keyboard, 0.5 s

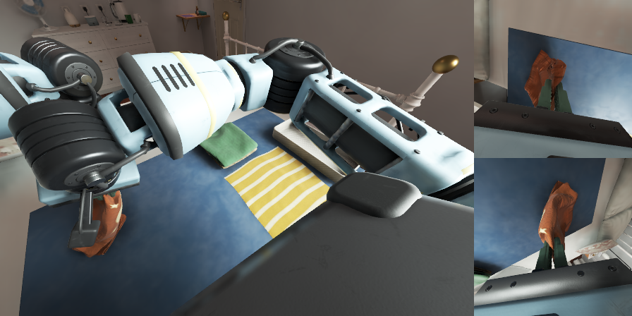R -272 293 162, -49 85 20, -77 -31 -55, 6. L -334 294 246, -28 95 -15, 76 31 57, 8. Base. Head -31 49. Camera 1232, 0 75 66, 100 0 0

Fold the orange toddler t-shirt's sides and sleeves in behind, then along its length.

R> d38 f43 w27 i1 x2 L> d37 f43 w27 x2
